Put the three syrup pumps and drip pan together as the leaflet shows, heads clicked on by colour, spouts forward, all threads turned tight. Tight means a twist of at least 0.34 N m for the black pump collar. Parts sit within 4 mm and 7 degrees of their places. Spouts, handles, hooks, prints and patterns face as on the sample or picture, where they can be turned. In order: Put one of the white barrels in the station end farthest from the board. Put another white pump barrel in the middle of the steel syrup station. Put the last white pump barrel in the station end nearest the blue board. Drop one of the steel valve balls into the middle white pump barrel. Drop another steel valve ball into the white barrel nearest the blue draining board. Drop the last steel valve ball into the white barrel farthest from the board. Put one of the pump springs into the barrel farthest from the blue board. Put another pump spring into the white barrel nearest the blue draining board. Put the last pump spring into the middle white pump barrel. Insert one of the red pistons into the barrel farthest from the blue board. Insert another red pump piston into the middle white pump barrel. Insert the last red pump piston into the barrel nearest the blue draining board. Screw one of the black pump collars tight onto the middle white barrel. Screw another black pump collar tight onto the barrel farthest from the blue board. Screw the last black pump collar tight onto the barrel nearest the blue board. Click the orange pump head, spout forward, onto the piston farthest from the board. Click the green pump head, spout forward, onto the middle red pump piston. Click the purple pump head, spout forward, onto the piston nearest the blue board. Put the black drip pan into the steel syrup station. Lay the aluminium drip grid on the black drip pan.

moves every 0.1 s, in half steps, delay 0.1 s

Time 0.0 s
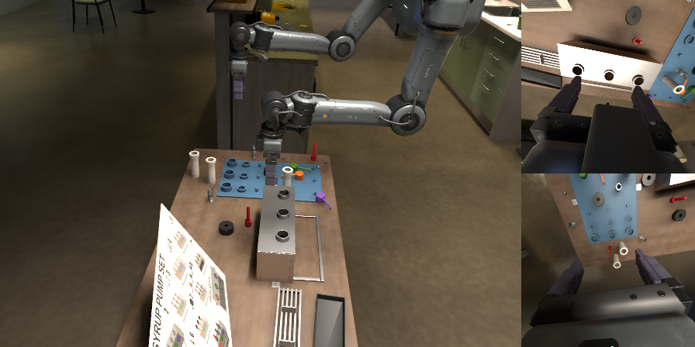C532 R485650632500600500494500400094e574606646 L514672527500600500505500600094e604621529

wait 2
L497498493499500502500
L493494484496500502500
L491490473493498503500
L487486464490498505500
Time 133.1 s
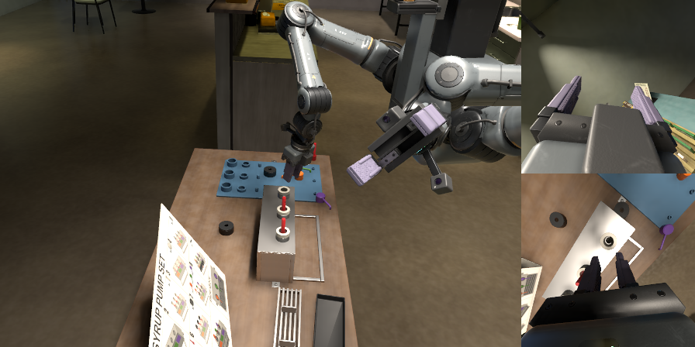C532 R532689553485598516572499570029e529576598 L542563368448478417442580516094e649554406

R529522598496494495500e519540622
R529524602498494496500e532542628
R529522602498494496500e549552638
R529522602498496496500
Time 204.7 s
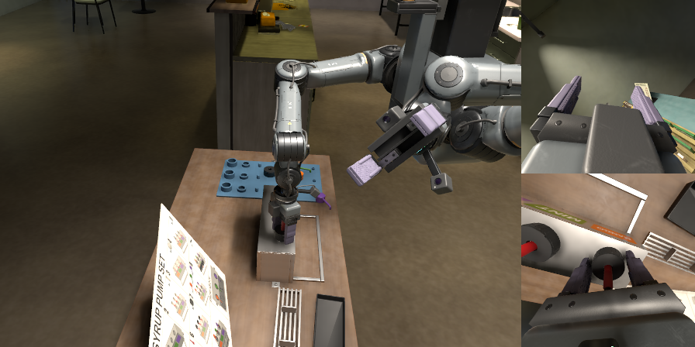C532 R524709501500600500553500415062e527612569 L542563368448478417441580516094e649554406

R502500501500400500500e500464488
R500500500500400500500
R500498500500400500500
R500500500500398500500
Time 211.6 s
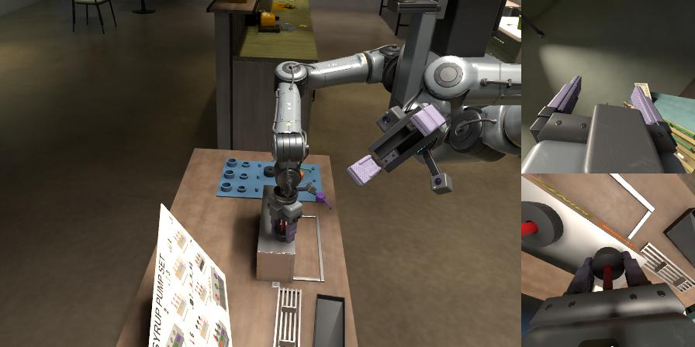C532 R524709501500600500551500414052e527615570 L542563368448478417442580516094e649554406

hold
R498500499500510500500
hold
R498500499500508500514
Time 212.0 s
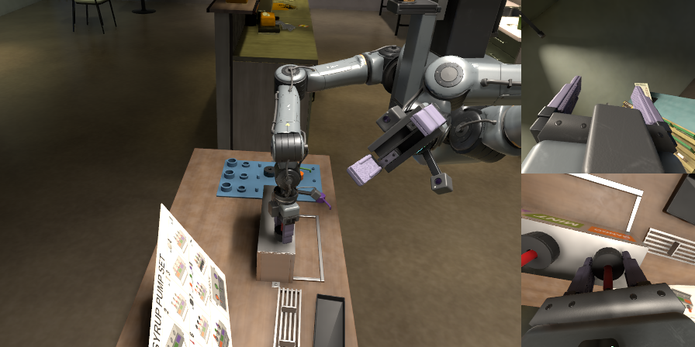C532 R524709501500600500535500406051e527616570 L542563368448478417441580516094e649554406

hold
hold
hold
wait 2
R502498501
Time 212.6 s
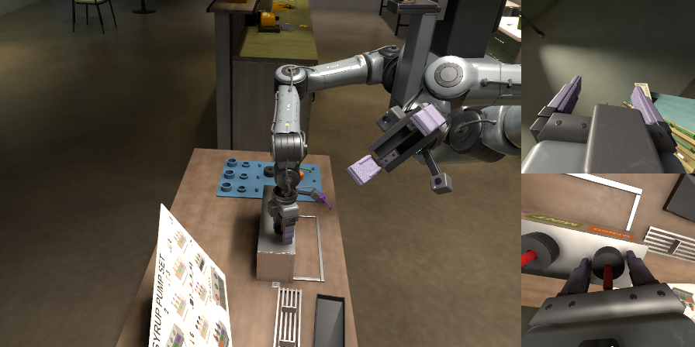C532 R523709501500600500533500406065e527616570 L542563368448478417441580516094e649554406

R502490501
R500476500500500500507
R500454500e496456502
R498436503e494422501
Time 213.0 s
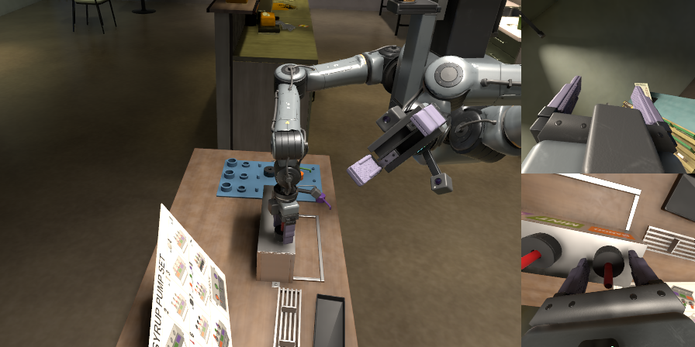C532 R524705501500600500532500405072e526612570 L542563368448478417441580516094e649554406

R498428511500496500500e500408504
R500430516500492500500e502414513 Le499504497
R500448519500490500500e502442520
R500468523500492500500
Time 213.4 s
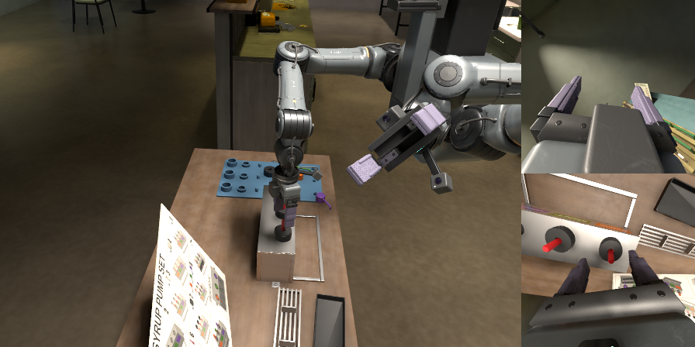C532 R523692503500600500535500406072e526597572 L542563368448478417441580516094e649553406

R499482532500494500500
R497494543500492500500
R498500546501484498500
R499500544501474498500
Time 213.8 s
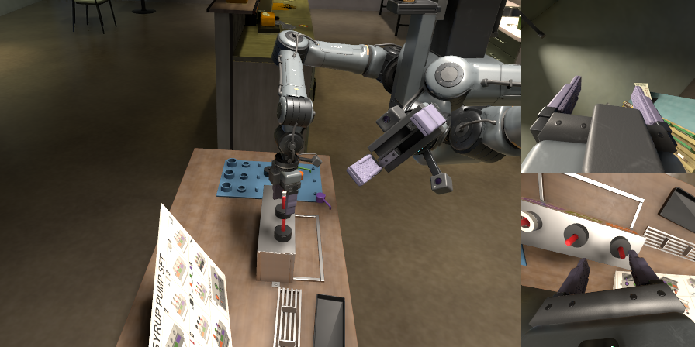C532 R523687510499600500541500409072e525593580 L542563368448478417441580516094e649554406

R497500543500468500500
R497500547500464500500
R498500553500464500500e502482546
R498500557500464500500
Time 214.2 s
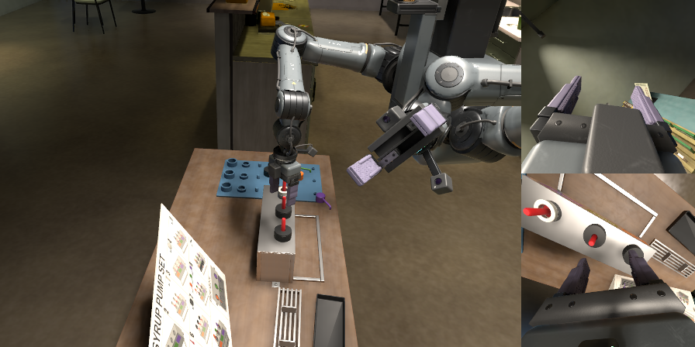C532 R523687520500600500561500421072e525591589 L542563368448478417441580516094e649554406

R496500563500464500500
R496500568500462500500
R497502571500462500500
R498502569500464500500e515484561
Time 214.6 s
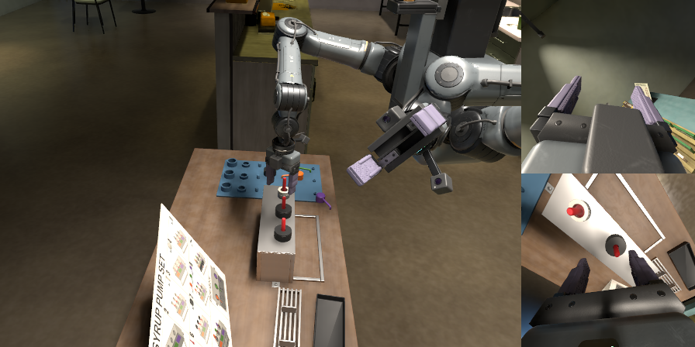C532 R522687536500600499583500444072e527588605 L542563368448478417442580516094e649554406

R497502571503464499500e516486559
R497502571503462499500
R497506571500462500500
R497510571500464500500
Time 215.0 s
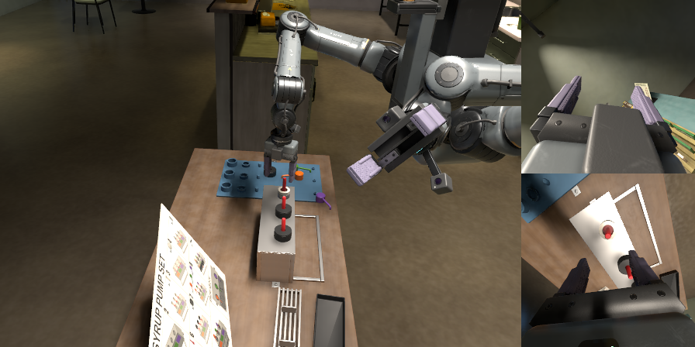C532 R521688552500600500595500470072e531586619 L542563368448478417441580516094e649554406

R497512571500464500500
R496516572500462500500
R497520571500464500500
R497522566500464500500
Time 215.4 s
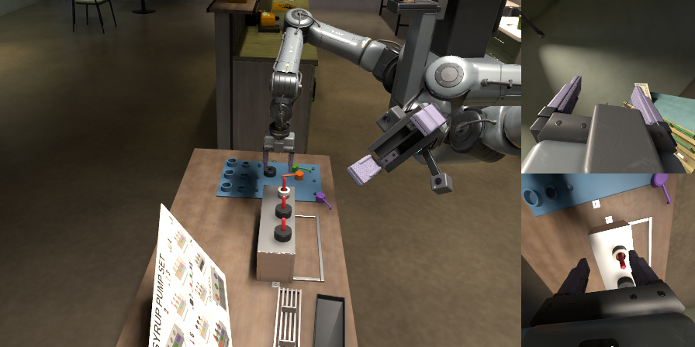C532 R520690566500600500600500494072e535587630 L542563368448478417442580516094e649554406

R497526566500462500500
R497530566502462501500e530534554
R496534568502462501500e531544552
R498538569500462500500e538546554
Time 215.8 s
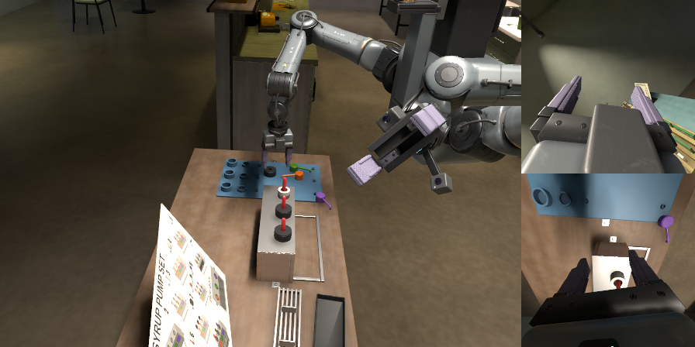C532 R520696580500600500597500523072e542592642 L542563368448478417442580516094e649554406

R498540569500464500500
R497542571500464500500
R495540570500462500500e539528540
R496540568500462500500e540536538
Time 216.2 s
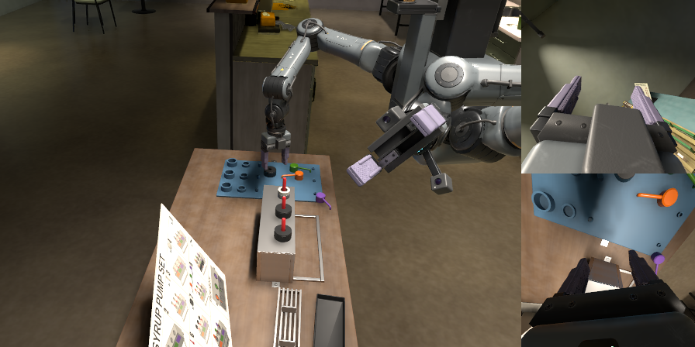C532 R519705596500600500587500549072e550600652 L542563368448478417442580516094e649554406

R498540569500462500500e538530533
R498540569502462501500e538526530 Le500502500
R497540571502462501500e536526525
R497540571500462500500
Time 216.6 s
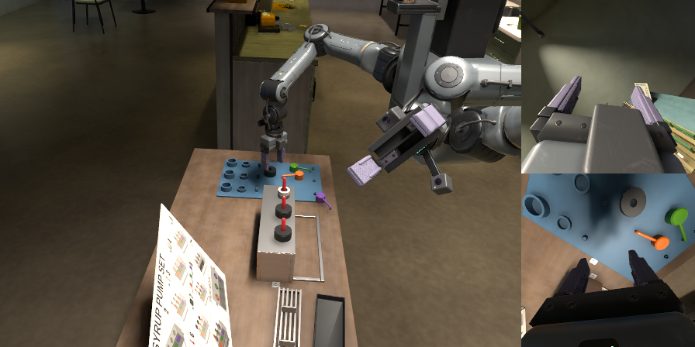C532 R518714611500600500570500572072e558607660 L542563368448478417442580516094e649554406

R495540570499462502500
R496540568499464502500
R497536562500466500500e522518511
R498530553500470500500e518516509
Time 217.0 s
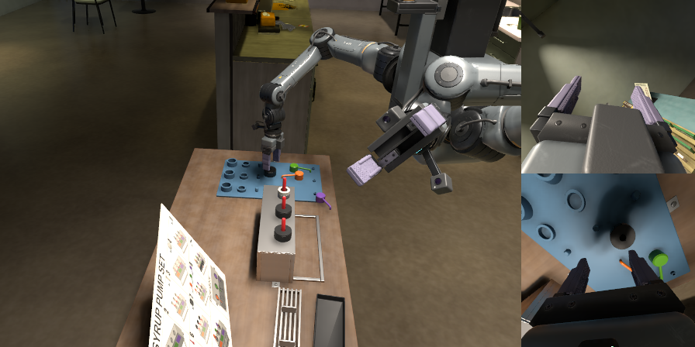C532 R517724629500600500544500590072e566612664 L542563368448478417441580516094e649553406

R499522537500480500500e507504504
R499512521500488500500e503502502
Re502502501
R501500503
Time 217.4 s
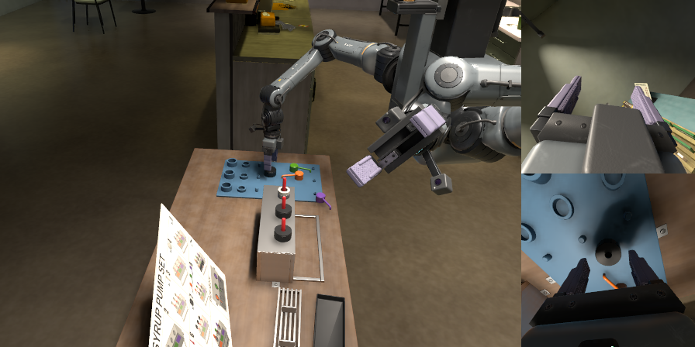C532 R517728636500600500531500595072e567612665 L542563368448478417442580516094e649554406

R500500500
hold
hold
hold
R498510499
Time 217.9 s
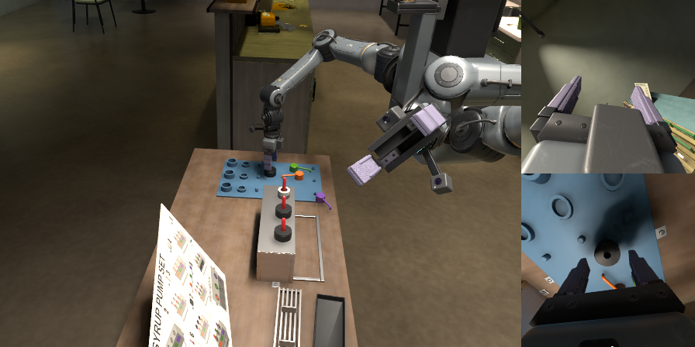C532 R517728636500600500531500595072e567612665 L542563368448478417441580516094e649554406

R498522499
R498534499
R498540499
R500534500
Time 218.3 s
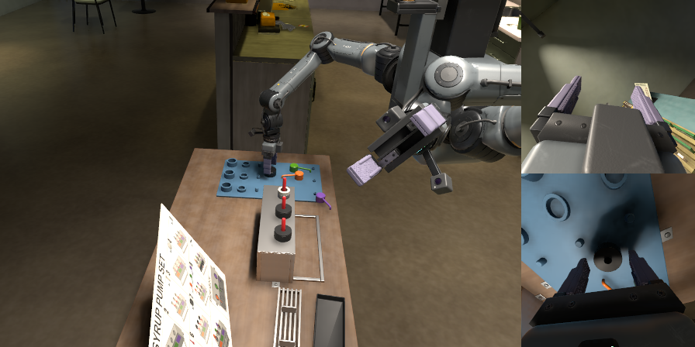C532 R516735635500600500531500595072e564615663 L542563368448478417441580516094e649554406

R501524498
R500514500
hold
hold
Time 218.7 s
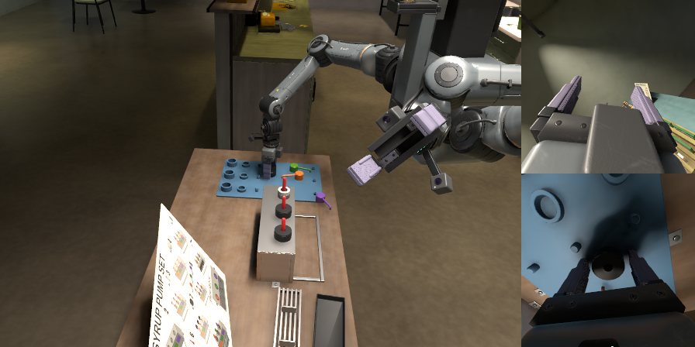C532 R517738635500600500531500595072e562616662 L542563368448478417441580516094e649554406

R500498500502500501474
R500500500
hold
hold
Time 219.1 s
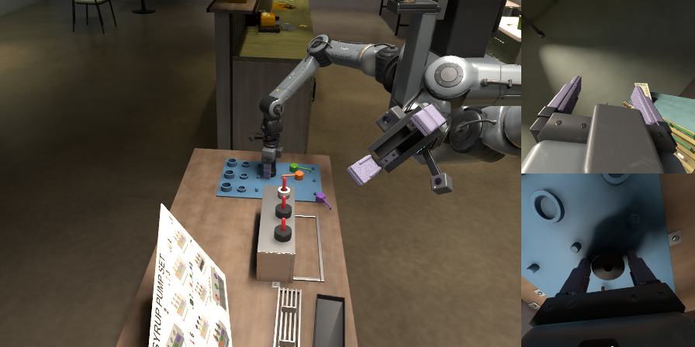C532 R517738635500600500531500595053e562616662 L542563368448478417441580516094e649554406

hold
hold
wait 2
R500490500
R499478497
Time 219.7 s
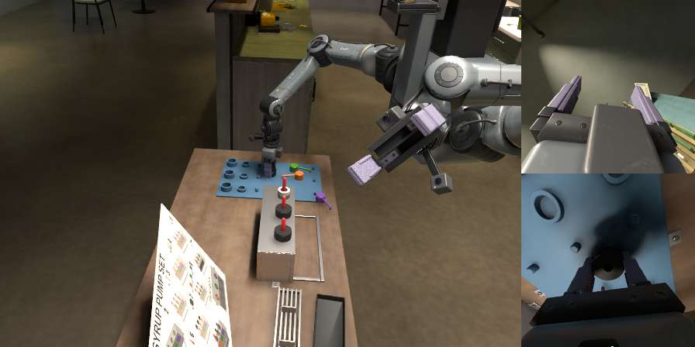C532 R517738635500600500531500595051e562616662 L542563368448478417441580516094e649554406

R500464493
R501458487500498500500
R502466485500488500500
R502480485498476499500
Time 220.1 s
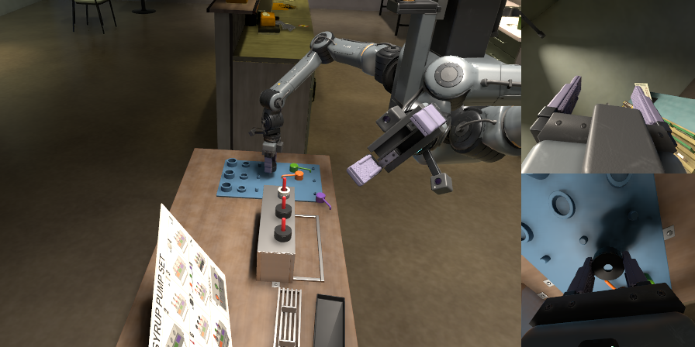C532 R517730633500600500529500596051e565614664 L542563368448478417441580516094e649554406

R503482480498470499500
R504480474500466500500
R503480469500464500500e490486496
R503478464500462500500
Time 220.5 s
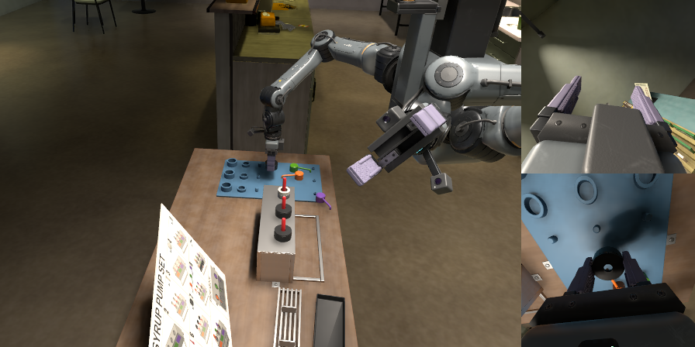C532 R518726628500600500506500600051e565613664 L542563368448478417441580516094e649554406

R505476465501462498500
R505478465501464498500
R505478465500464500500
R505478465500464500500
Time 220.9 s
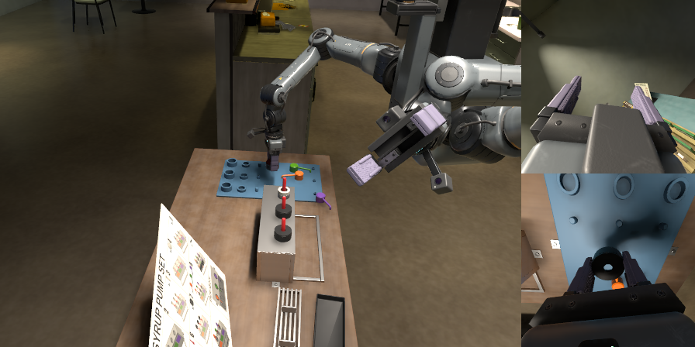C532 R519720620500600500474500596051e562610663 L542563368448478417441580516094e649554406

R505478465500464500500
R503478464498464499500
R503478464498462499500
R504478467500462500500
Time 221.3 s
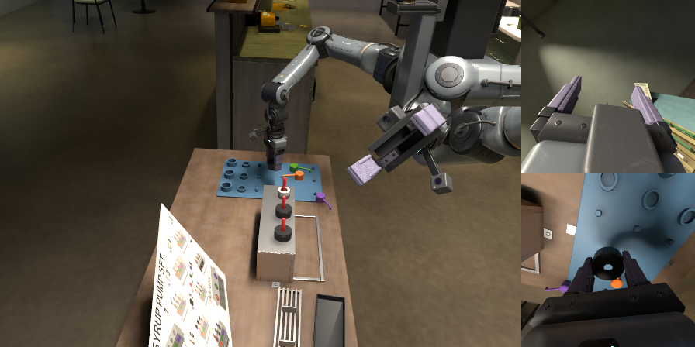C532 R519716613500600500451500587051e560609661 L542563368448478417441580516094e649554406

R505476465500464500500
R505476465500464500500
R503478464500464500500
R503478464500464500500e478486482
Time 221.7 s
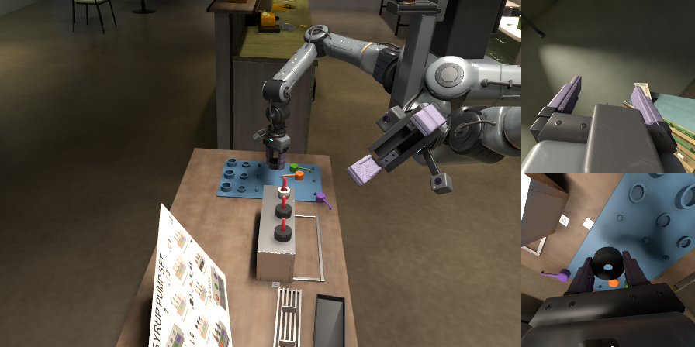C532 R520711605500600500428500570051e557607659 L542563368448478417441580516094e649554406

R503478464500464500500e478480482
R505478465500462500500e480484483
R505478468500462500500
R504478467498464499500
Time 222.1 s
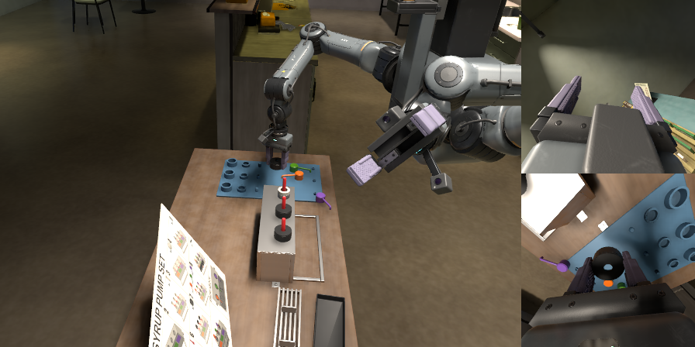C532 R521706597500600500411500546051e553604655 L542563368448478417441579516094e649554406

R504478467498464499500
R505478465500464500500
R505478465500464500500
R503478464500464500500
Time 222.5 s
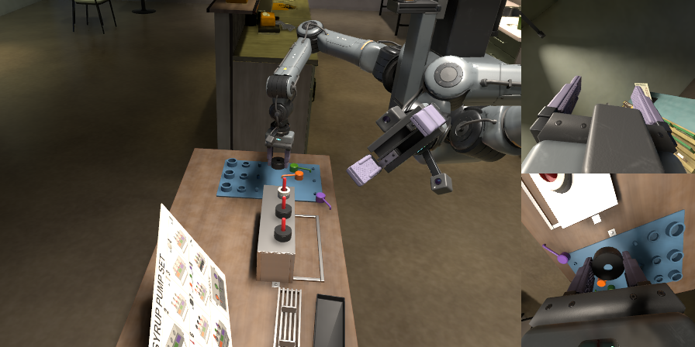C532 R523700589500600500401500516051e548601651 L542563368448478417441580516094e649554406

R502476466500464500500
R505476465501462498500
R506478464501462498500
R503478464500464500500e480478471
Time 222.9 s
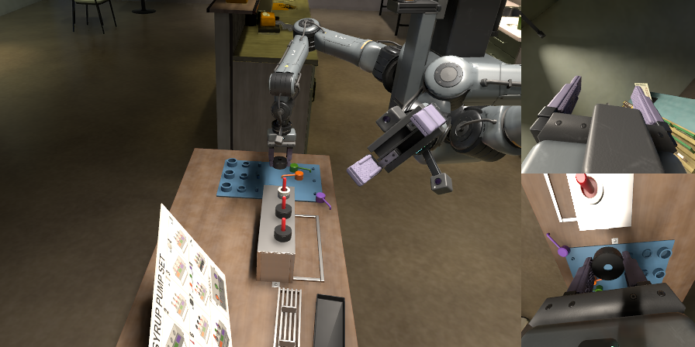C532 R523696582500600500400500491051e545598647 L542563368448478417441580516094e649554406

R504478467500464500500
R504480470500464500500
R503482472500464500500
R502486473500464500500
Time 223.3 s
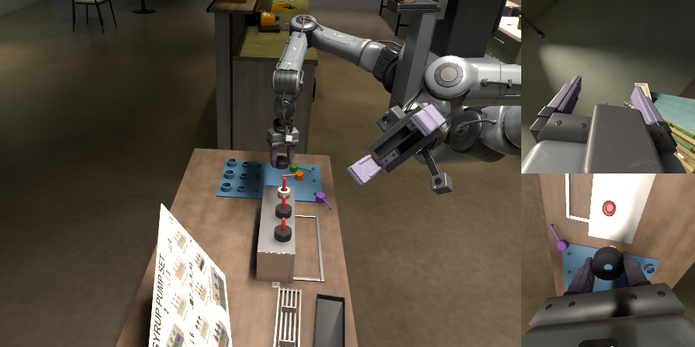C532 R524691575500600500407500464051e541594641 L542563368448478417441580516094e649554406

R502490478498464499500
R504492479498466499500
R502492473500474500500
R504494467500480500500
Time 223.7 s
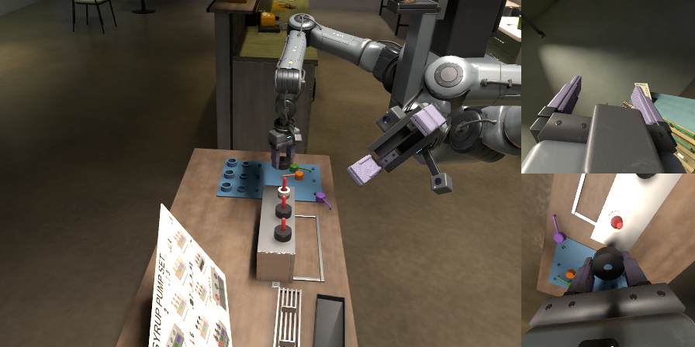C532 R525689570500600500419500441051e538593637 L542563368448478417441580516094e649554406

R503500472500486500500
R503506483500492500500
R501506494500496500500
hold
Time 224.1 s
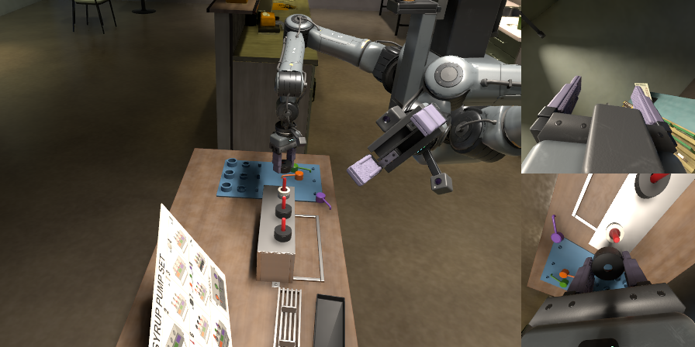C532 R525689565500600500425500434051e535592632 L542563368448478417441580516094e649554406

hold
R500500500
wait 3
R501502491
R503502480
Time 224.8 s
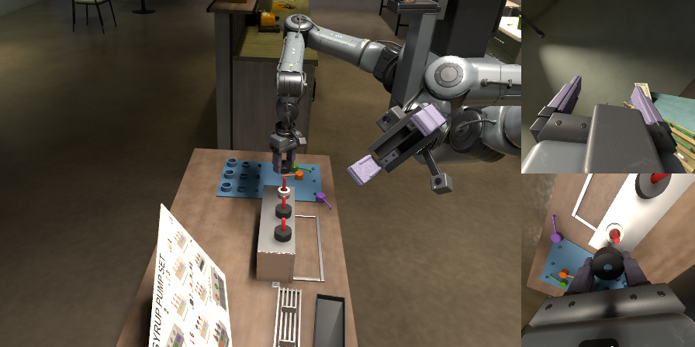C532 R525690565500600500425500434051e535592632 L542563368448478417441580516094e649554406

R504504467e485494467
R503506460
R503516469
R503528480
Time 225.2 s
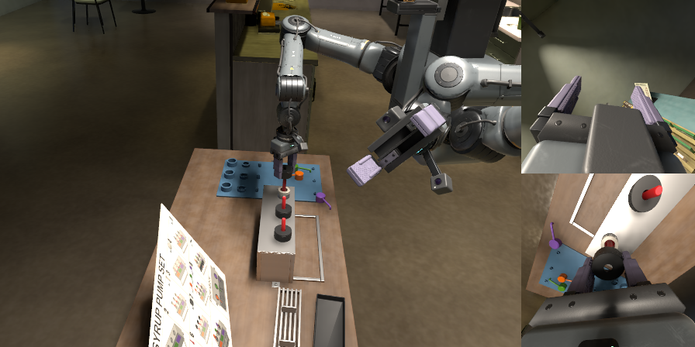C532 R526691557500600500425500433051e532592625 L542563368448478417441580516094e649554406

R502540492
R501544498
R500540500
R499532502
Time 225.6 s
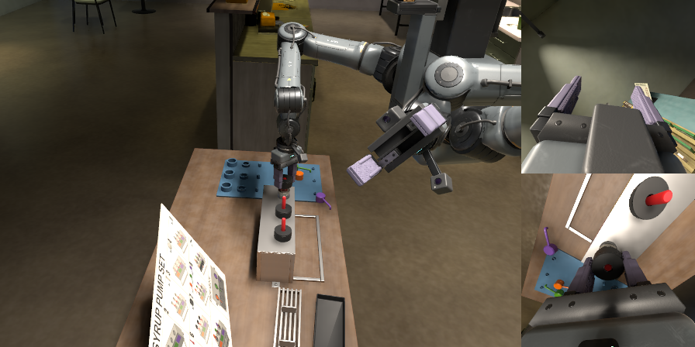C532 R527701556500600500425500434051e529598621 L542563368448478417441580516094e649554406

R499524502
R500518500
hold
R500502500
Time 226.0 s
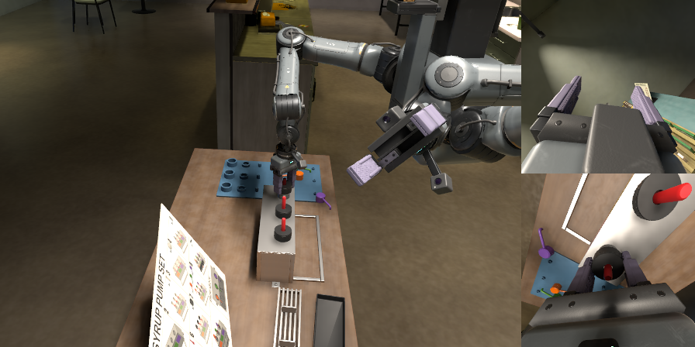C532 R526705556500600500425500434051e529601621 L542563368448478417441580516094e649554406

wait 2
R500504500
R500510500
R501512498
R501510498500502500500
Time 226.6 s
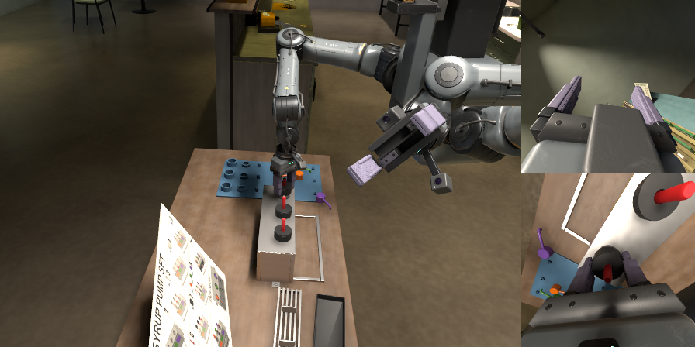C532 R526706556500600500425500434051e529602620 L542563368448478417441580516094e649554406

R497506501500516500500
R497502501500530500500
R497502498500536500500
R498502496500538500500
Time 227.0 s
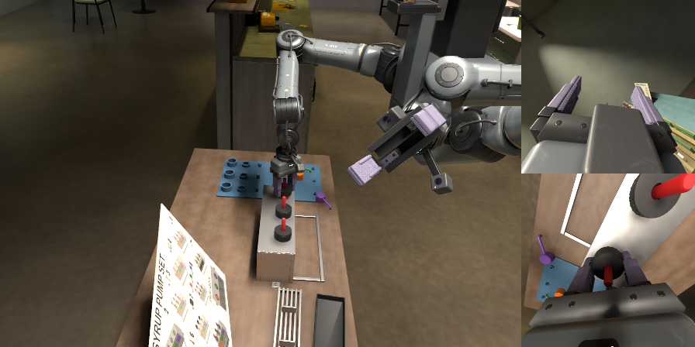C532 R527707556500600500418500442051e529603620 L542563368448478417441580516094e649554406

R499502497500540500500
R501502498500540500500
R503502499500538500500e500500500
R503502499500538500500
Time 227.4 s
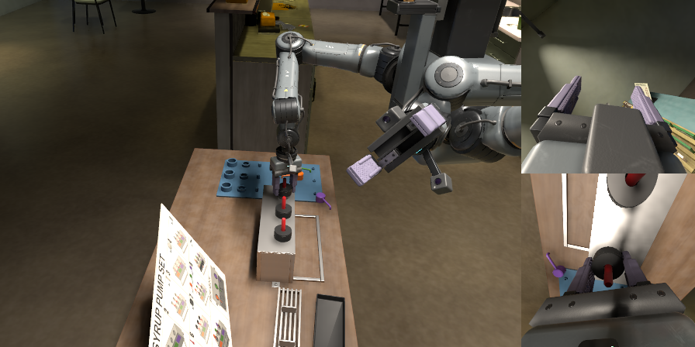C532 R527707556500600500404500472051e529604621 L542563368448478417441580516094e649554406

R502502501500538500500
R501502503500538500500
R500502504500538500500
R498502503500538500500
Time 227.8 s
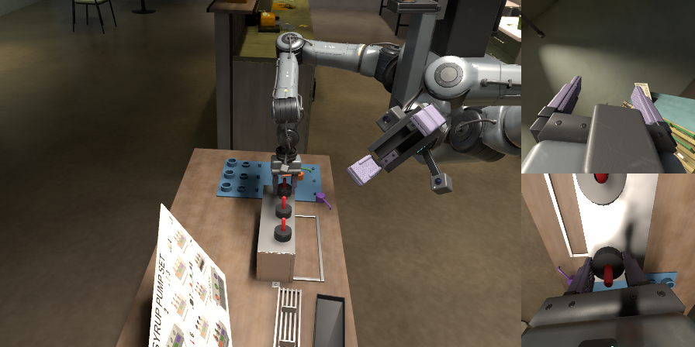C532 R527707556500600500400500500051e529606622 L542563368448478417441580516094e649554406

R499502502500538500500
R500502500502542501500
R500502500502564501500
R500502500500588500500
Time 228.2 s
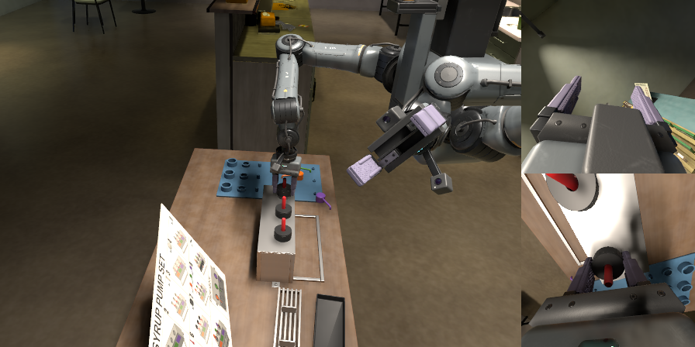C532 R527707556500600500404500526051e529607622 L542563368448478417441580516094e649554406

R502502501500598500500e502514504
R502502501502600501500
R502502501500600500500e500504500
R502502501500600500500e498488496
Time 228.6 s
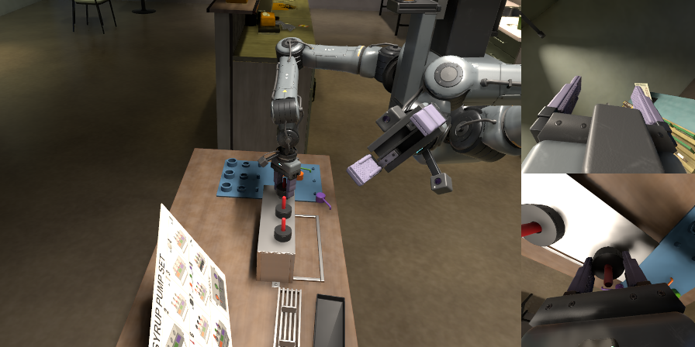C532 R527707556500600500444500583051e530610623 L542563368448478417441580516094e649554406

R502502501502598501500
R502502501502598501500
R502502501500600500500e502512501
R502502501500600500500e498494492
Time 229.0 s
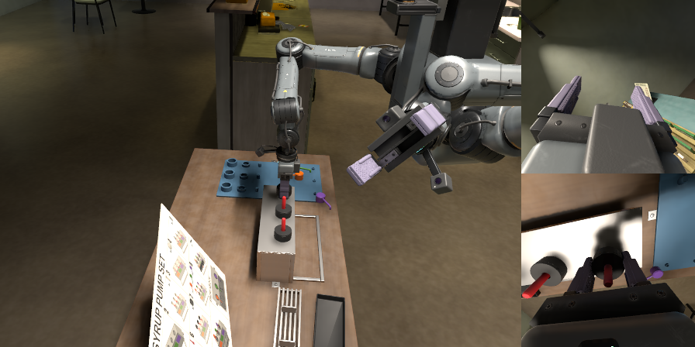C532 R527707556500600500516500599051e530610623 L542563368448478417441580516094e649554406

R503502499500598500500e497488493
R503502499500598500500
R503502499501598498500
R503502499501600498500e498494496
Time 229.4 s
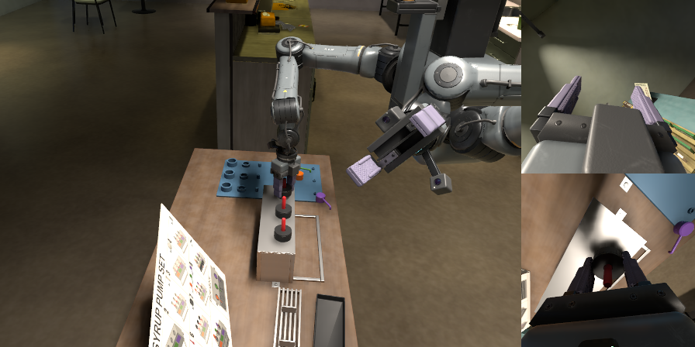C532 R527707556500600500579500561051e530610623 L542563368448478417441580516094e649554406

R503502499500600500500
R503502499500598500500e500504500
R501502498501598498500
R501502498500600500500e499502497
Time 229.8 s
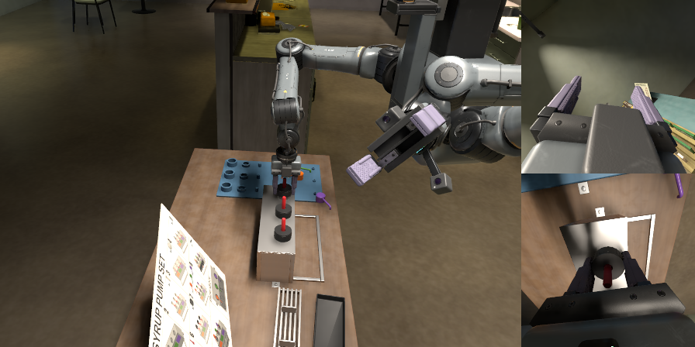C532 R527708556500600500598500481051e530611623 L542563368448478417441579516094e649554406

R501502498500600500500e498490496
R501502498500598500500
R501502498500598500500
R501502498500592500500e502514504
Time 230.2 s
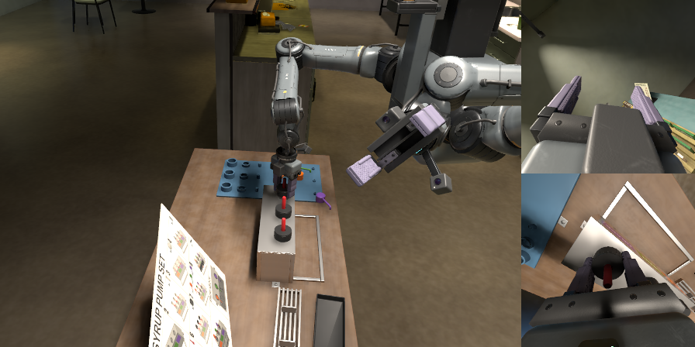C532 R527708556500600500559500419051e530611623 L542563368448478417441580516094e649554406

R501502498500558500500
hold
hold
R501502498500500500500
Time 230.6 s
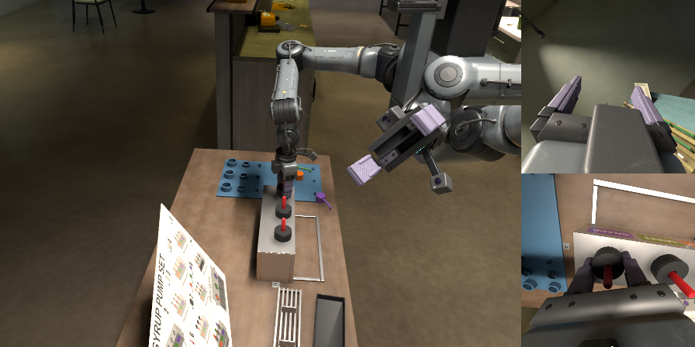C532 R527708556500600500527500404051e530612623 L542563368448478417441580516094e649553406

hold
R501502498500500500512
hold
R501502498500498500500
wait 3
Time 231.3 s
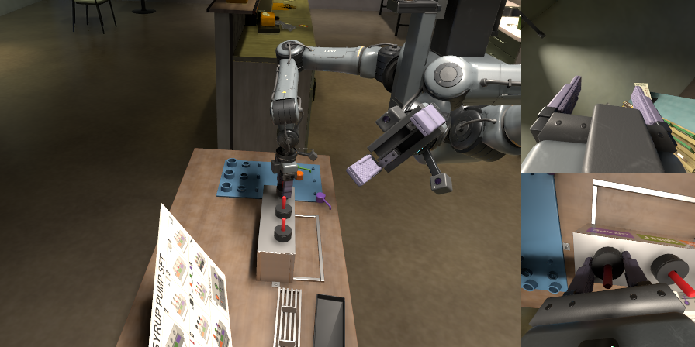C532 R527708556500600500527500404058e530612623 L542563368448478417441580516094e649553406

R499500502500492500500
R499500502500454500500
R500500500500414500500e497486493
R500500500500398500500
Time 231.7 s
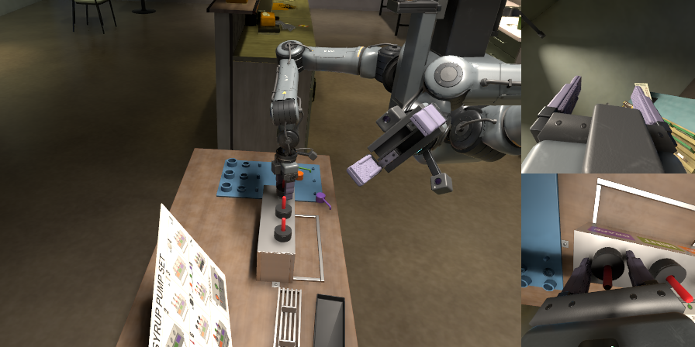C532 R527708556500600500541500409063e530612623 L542563368448478417441580516094e649553406

R498498499500394500500e495478492
R502500501500392500500
R502498501500392500500
R499498502500394500500e498480496
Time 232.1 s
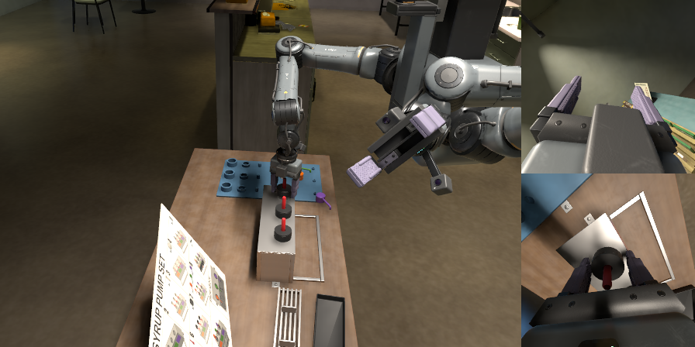C532 R527708556500600500594500466063e529608622 L542564368448478417442580516094e649555407

R500502500500394500500
R498502499500392500500
R502502501501392498500e497482493
R500498500500394500500
